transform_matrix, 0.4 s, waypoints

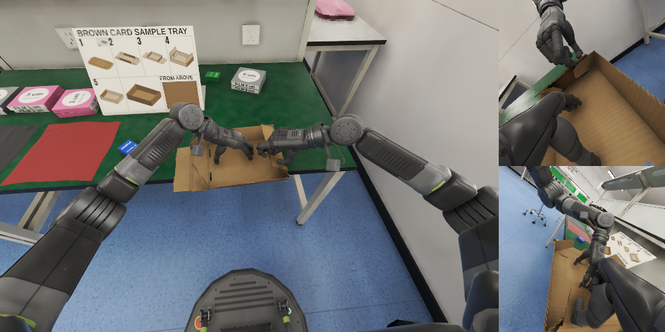R 481 -114 75, 10 31 -95, 30 90 32, 20, tips 16 23 106, 17 71 107, 6 44 75, -10 40 66, -22 39 60. L 541 -1 15, 1 -3 -100, -8 100 -4, 96, tips 15 12 122, 21 -105 124, 4 -106 126, -12 -106 122, -28 -104 103. Base. Head -6 46. Camera 147 -9 528, 57 -7 -82, -10 -99 2
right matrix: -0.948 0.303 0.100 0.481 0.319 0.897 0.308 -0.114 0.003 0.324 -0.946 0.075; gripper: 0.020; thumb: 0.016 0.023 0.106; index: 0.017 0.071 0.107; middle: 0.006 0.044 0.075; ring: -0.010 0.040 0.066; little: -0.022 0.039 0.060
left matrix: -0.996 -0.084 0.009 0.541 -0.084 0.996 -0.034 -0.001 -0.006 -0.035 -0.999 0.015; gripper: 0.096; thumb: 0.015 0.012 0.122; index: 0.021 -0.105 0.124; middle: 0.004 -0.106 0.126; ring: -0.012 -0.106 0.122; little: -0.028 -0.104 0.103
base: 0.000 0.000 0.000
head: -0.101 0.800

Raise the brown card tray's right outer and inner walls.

right matrix: -0.948 0.303 0.100 0.482 0.319 0.896 0.308 -0.115 0.003 0.324 -0.946 0.071; gripper: 0.023; thumb: 0.016 0.019 0.108; index: 0.017 0.071 0.108; ring: -0.009 0.040 0.066; little: -0.020 0.039 0.060
left matrix: -0.997 -0.083 -0.004 0.539 -0.083 0.996 -0.024 0.000 0.006 -0.024 -1.000 0.004; gripper: 0.088; thumb: 0.016 0.008 0.123; middle: 0.004 -0.104 0.127; little: -0.028 -0.105 0.102
head: -0.104 0.800
